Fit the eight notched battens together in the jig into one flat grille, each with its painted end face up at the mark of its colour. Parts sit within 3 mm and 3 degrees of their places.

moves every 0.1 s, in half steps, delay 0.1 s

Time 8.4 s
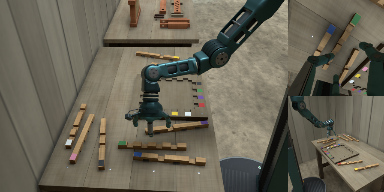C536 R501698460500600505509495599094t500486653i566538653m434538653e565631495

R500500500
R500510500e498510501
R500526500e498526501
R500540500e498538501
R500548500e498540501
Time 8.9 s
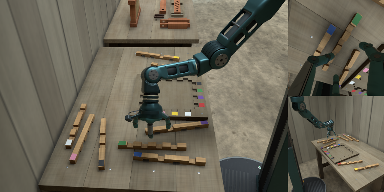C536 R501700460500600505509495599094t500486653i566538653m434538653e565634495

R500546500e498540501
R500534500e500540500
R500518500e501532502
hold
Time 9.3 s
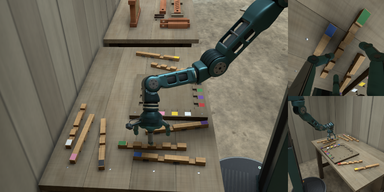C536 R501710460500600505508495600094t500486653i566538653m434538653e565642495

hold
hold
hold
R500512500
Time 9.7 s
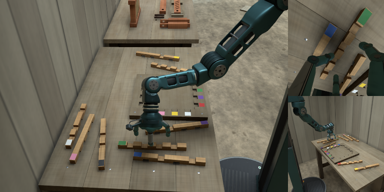C536 R501711460500600505508495600094t500486653i566538653m434538653e565644495

R500526500
R500536500499500498500
R500538500
R500532500
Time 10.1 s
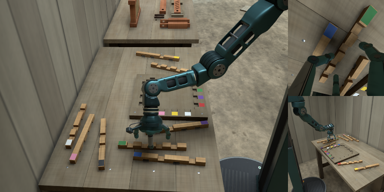C536 R501715460501600505508495600094t500486653i566538653m434538653e563643494

R500522500
R501510502
hold
R500500500
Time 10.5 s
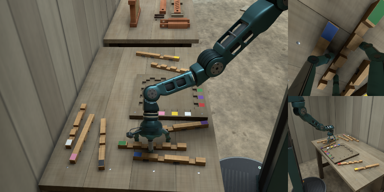C536 R501720460501600505508495600094t500486653i566538653m434538653e562641494

hold
hold
Rt500509497i497498500m503498500
Rt500512494i491495502m509495502
Rt500512494i491495502m509495502
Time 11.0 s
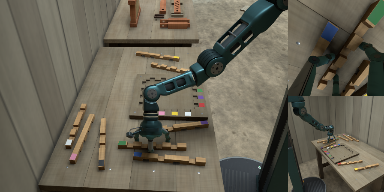C536 R501720460501600505509495600088t500491651i564537653m436537653e561641494

Rt500511495i491495502m509495502
Rt500509496i491495501m509495501
Ri491495501m509495501
hold
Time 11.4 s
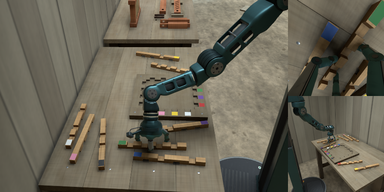C536 R501720460501600505509495600074t500498648i558533654m442533654e561641494

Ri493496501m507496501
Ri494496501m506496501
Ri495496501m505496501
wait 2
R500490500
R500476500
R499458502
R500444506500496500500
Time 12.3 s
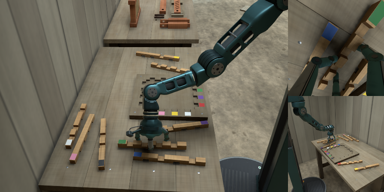C536 R501718460501600505508495600073t500497649i557533655m443533655e562642494

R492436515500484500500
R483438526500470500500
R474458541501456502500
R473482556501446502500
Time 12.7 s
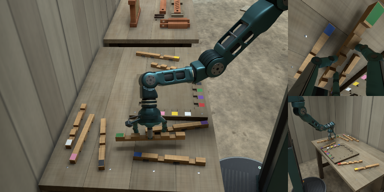C536 R499705463500600505497495600068t500500647i555532655m445532655e562642496

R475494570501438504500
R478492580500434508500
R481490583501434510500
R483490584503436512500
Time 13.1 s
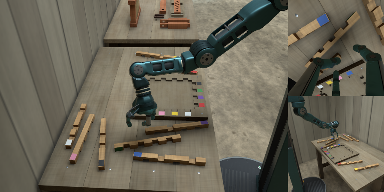C536 R493702478494600504454494588067t500505644i552530655m448530655e553634502

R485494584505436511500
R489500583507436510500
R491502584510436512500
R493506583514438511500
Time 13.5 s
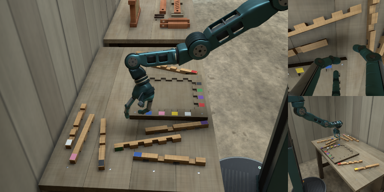C536 R489701496484599501419486556067t500505644i552530655m448530655e549629509

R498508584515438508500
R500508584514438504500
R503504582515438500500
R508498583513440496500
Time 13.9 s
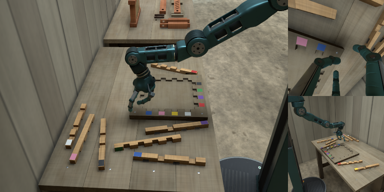C536 R489703515477597501403477512067t500505644i552530655m448530655e549629515

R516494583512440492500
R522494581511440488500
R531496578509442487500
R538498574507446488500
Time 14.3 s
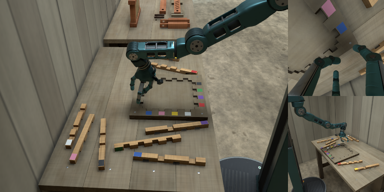C536 R492702533482598500408483466067t500505644i552530655m448530655e550630520

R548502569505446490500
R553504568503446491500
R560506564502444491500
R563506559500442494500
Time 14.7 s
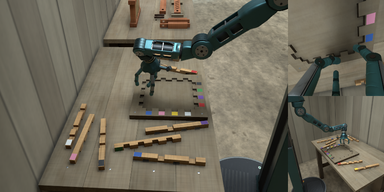C536 R502702549491600497428492431067t500505644i552530655m448530655e559640525

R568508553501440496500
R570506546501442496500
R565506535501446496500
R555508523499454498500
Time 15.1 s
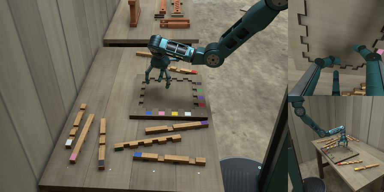C536 R516703561496600495464494407067t500505644i552530655m448530655e574652527

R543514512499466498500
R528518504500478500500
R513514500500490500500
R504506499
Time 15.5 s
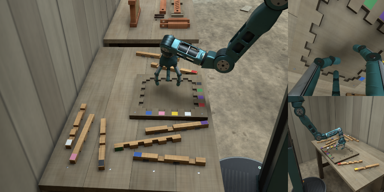C536 R526706565499600494490494401067t500505644i552530655m448530655e585658527

hold
hold
Rt500496502i509505499m491505499
Rt500494502
Ri509505498m491505498
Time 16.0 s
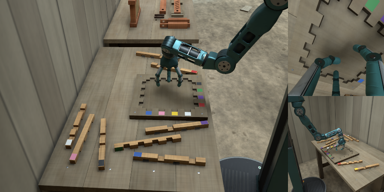C536 R526707564499600494491494401069t500504645i554531655m446531655e586659526

Rt500494502i507504498m493504498
Rt500494501i506503498m494503498
Rt500494501
Rt500492503
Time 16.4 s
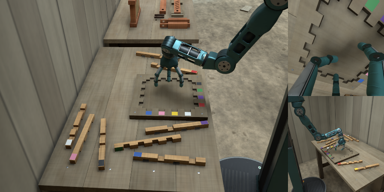C536 R526707564499600494491494401084t500497647i564537653m436537653e586659526

Rt500492505
Rt500494504
hold
hold
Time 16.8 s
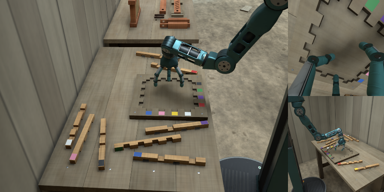C536 R526707564499600494491494401093t500487652i566538653m434538653e586659526

R500490500
R500478500
R500462500
R500452500
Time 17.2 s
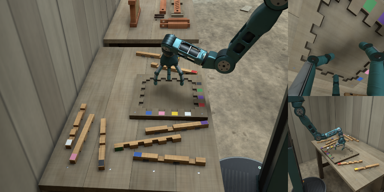C536 R526703564499600494491494401094t500487652i566538653m434538653e585658527

R500458500
R500472500
R502488499
hold
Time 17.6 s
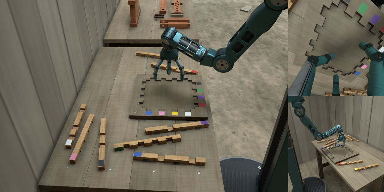C536 R526696564499600494491494401094t500487652i566538653m434538653e583657527

R500500500
hold
B501500500
B507500503
B518500509
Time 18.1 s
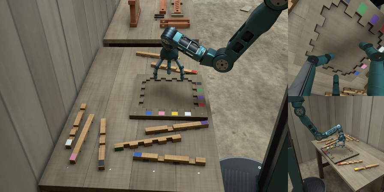C536 R526695564499600494491494401094t500487652i566538653m434538653e583657527

B531500516
B543501521
R490506501 B553501525
B559501527
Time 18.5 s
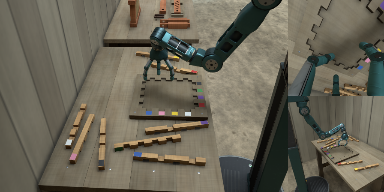C536 R509695562499600494496494400094t500487652i566538653m434538653e571657528

B562502529
R502498498500498500500 B562502531
R502498498 B559502527
B553501523
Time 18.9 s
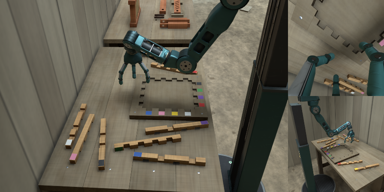C536 R478696557500600494506494400094t500487652i566538653m434538653e543657528

B544501520
B534501516
R506496501 B522501511
hold
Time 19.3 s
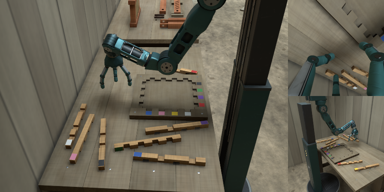C536 R457696552501600494512493401094t500487652i566538653m434538653e523657527

hold
hold
hold
hold
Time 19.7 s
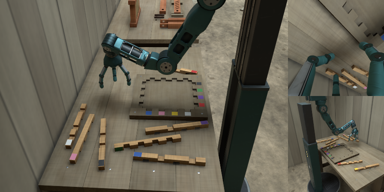C536 R458695552500600494512494401094t500487652i566538653m434538653e521657527

hold
R498502500
hold
hold
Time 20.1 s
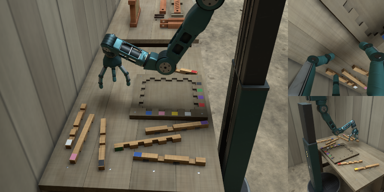C536 R457696552501600494512494401094t500487652i566538653m434538653e521657527

R511498511502500498500 B500500500
R524500526506500496500
R548502548511500489500
R570506564515500485500
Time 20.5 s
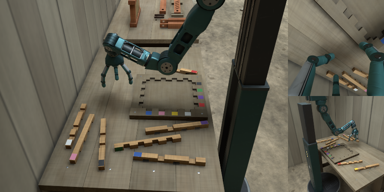C536 R461696556503600497512496401094t500487652i566538653m434538653e522658527

R580518567517500485500
R581532559517502485500
R564534541513502487500
R538528523509500491500
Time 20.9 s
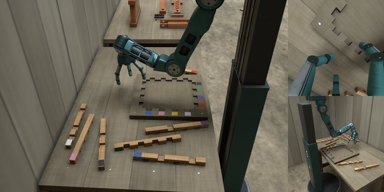C536 R478700570515599508511506401094t500487652i566538653m434538653e531662528

R515518511
R504506504
hold
hold
R500488498
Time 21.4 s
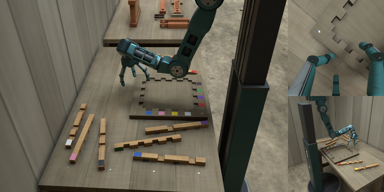C536 R482703572517598511511509401094t500487652i566538653m434538653e535663528

R500476498
R498460496500498500500
R495452492500494500500
R486462475502482500500
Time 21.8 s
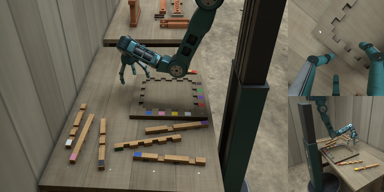C536 R482698571517598511512509401094t500487652i566538653m434538653e534663528

R476476452502468500500
R465488423502450502500
R459498399502436502500
R461504377502422504500
